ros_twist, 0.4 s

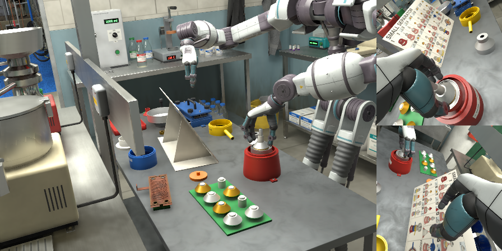R 571 -279 302, 0 0 -100, 50 86 0, 26, tips 22 26 153, 22 90 155, 9 54 92. L 505 179 145, 5 -1 -100, -43 90 -3, 59, tips 21 -18 153, 33 -97 155, 9 -97 155. Base. Camera 1265 1349 716, -35 -88 -34, -91 40 -9

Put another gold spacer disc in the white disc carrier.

right_twist: {linear: {x: 0.000, y: 0.000, z: 0.000}, angular: {x: 0.00, y: 0.00, z: 0.00}}
right_gripper: {position: 0.027}
right_thumb: {thumb_x: 0.000, thumb_y: 0.000, thumb_z: 0.000}
right_index: {index_x: 0.000, index_y: 0.000, index_z: 0.000}
right_middle: {middle_x: 0.000, middle_y: 0.000, middle_z: 0.000}
left_twist: {linear: {x: 0.024, y: 0.012, z: 0.165}, angular: {x: 0.00, y: 0.00, z: 0.03}}
left_gripper: {position: 0.069}
left_thumb: {thumb_x: 0.000, thumb_y: 0.008, thumb_z: 0.000}
left_index: {index_x: 0.000, index_y: -0.010, index_z: 0.000}
left_middle: {middle_x: 0.000, middle_y: -0.011, middle_z: 0.000}
cmd_vel: {linear: {x: 0.000, y: 0.000}, angular: {z: 0.000}}
